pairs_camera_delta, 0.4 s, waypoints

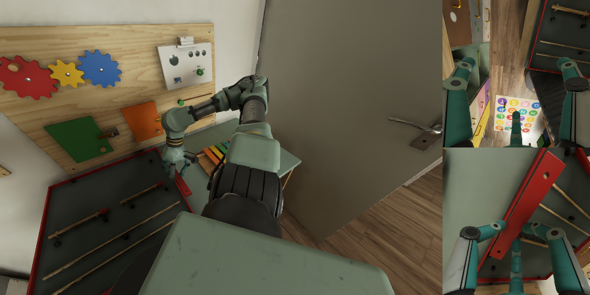R -193 115 608, -16 86 48, -80 17 -58, 30, tips 0 -29 147, 17 10 145, -18 11 146. L -565 258 160, 0 75 66, 27 -64 72, 142, tips 0 82 147, 71 -41 147, -71 -41 147. Base. Head -75 41. Camera 593, 0 -75 -66

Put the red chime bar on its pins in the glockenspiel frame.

R: position x=+87 y=-81 z=+97 rotation rx=+11.1 ry=+6.0 rz=-6.0 grip=-15 thumb thumb_x=+0 thumb_y=+14 thumb_z=-5 index index_x=-3 index_y=-9 index_z=-3 middle middle_x=+3 middle_y=-9 middle_z=-3 | L: position x=+0 y=+0 z=+0 | base forward=+0 left=+0 turn_left=+0.0 | head pan=+0.1 tilt=+0.0
